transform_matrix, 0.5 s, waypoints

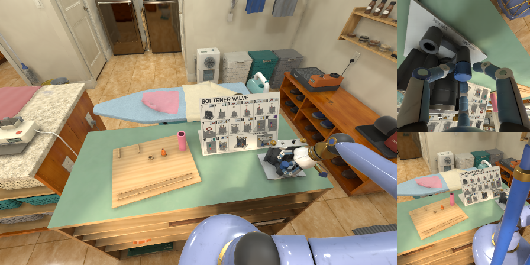R 401 -309 85, 32 25 -91, -17 97 20, 41, tips 0 -29 147, 25 14 146, -25 14 146. Base. Camera 20 140 750, 69 -9 -72, -13 -99 0
matrix: -0.933 -0.166 0.320 0.401 -0.087 0.965 0.247 -0.309 -0.350 0.203 -0.915 0.085; gripper: 0.041; thumb: 0.000 -0.029 0.147; index: 0.025 0.014 0.146; middle: -0.025 0.014 0.146
base: 0.000 0.000 0.000

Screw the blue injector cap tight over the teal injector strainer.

matrix: -0.648 -0.758 0.082 0.404 -0.675 0.620 0.399 -0.311 -0.353 0.203 -0.913 0.084; thumb: 0.000 -0.028 0.147; middle: -0.024 0.015 0.146
